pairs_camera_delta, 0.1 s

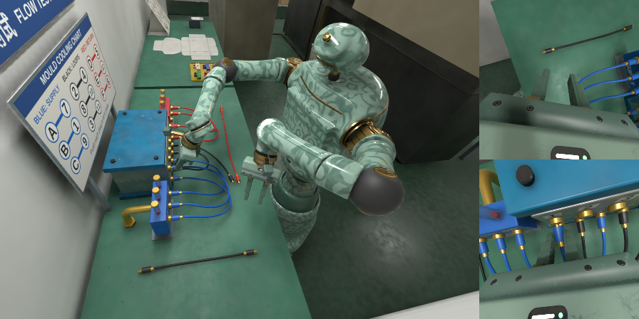R -237 22 839, -51 64 57, -19 -73 65, 17. L 44 120 687, -22 91 34, -95 -28 15, 34. Base. Camera 790, 9 -67 -74

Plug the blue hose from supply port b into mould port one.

R: position x=-14 y=+1 z=-2 rotation rx=-0.3 ry=-0.7 rz=+0.6 grip=-16 | L: position x=-1 y=+1 z=+0 rotation rx=+0.0 ry=+0.1 rz=-0.1 | base forward=+0 left=+0 turn_left=+0.0
